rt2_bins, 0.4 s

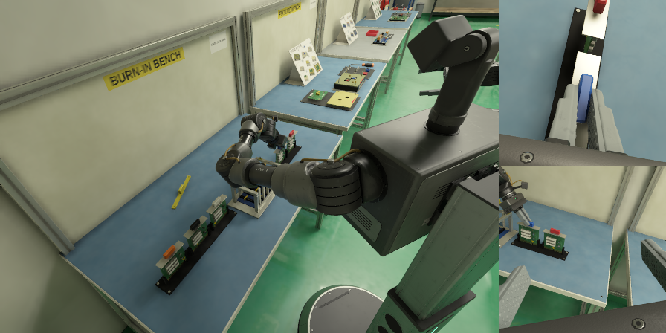R 426 -455 409, 71 67 -21, 69 -59 42, 110. L 661 69 130, 38 -52 -76, -82 -57 -2, 11. Base. Camera -250 579 842, 73 -28 -63, -40 -91 -6

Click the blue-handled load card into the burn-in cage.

0 128 128 128 128 128 128 0 128 128 157 128 128 128 255 128 128 128
